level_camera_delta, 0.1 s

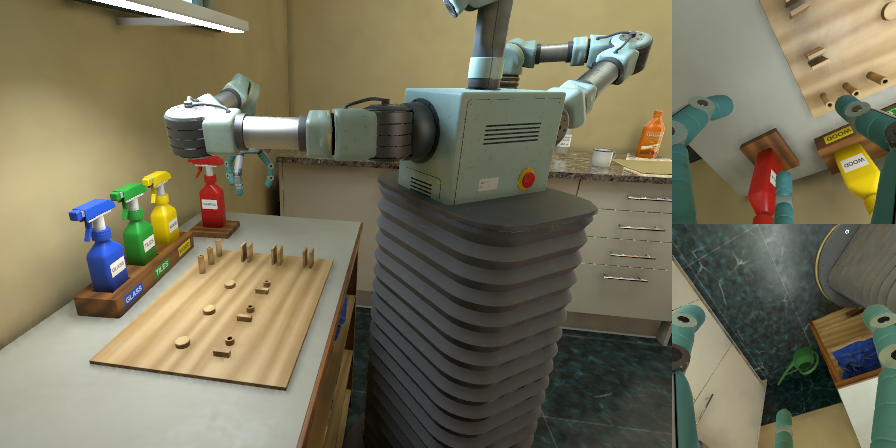R 523 182 1269, 0 100 0, -90 0 -44, 142, tips 0 -82 147, 71 41 147, -71 41 147. L -238 293 1041, -1 100 0, -9 0 -100, 100, tips 0 58 146, 50 -29 147, -50 -29 147. Base. Camera 494, 1 36 93, 100 -2 0

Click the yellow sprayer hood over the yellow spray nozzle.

R500500500500500500500 L510505501500491499500t500500500i500500500m500500500 B500500500
